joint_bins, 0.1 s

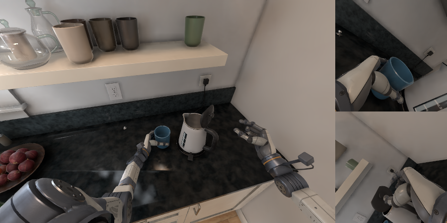R joints 47 35 -70 75 -139 -21 -72, 574 -16 309, 16 98 8, 99 -16 3, 26, tips 15 18 124, 15 75 125, 6 44 74, -10 40 66, -22 39 59. L joints 12 6 34 46 -59 34 129, 527 327 72, 83 -52 -21, -53 -85 0, 96, tips 15 13 123, 21 -107 124, 4 -106 126, -13 -107 122, -28 -105 101. Torso joints 822. Camera 112 43 707, 65 39 -66, 51 -86 0

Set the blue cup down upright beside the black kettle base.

128 128 128 128 128 128 128 70 128 128 128 128 128 128 128 128 128 128 128 128 128 128 128 124 128 126 135 127 126 133 255 128 128 128 128 128 128 128 128 128 128 128 128 128 128 128 128
